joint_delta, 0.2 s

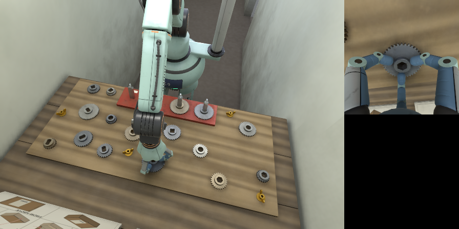R joints -6 34 91 -2 44 -43, 520 58 22, 0 0 -100, 65 76 0, 38, tips 0 -28 133, 24 14 132, -23 13 133. Torso joints 209. Base. Camera 805 176 730, -58 -11 -81, -24 97 3

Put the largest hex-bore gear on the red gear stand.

R500503501499495500491t500505500i496498500m505498500 B500500500
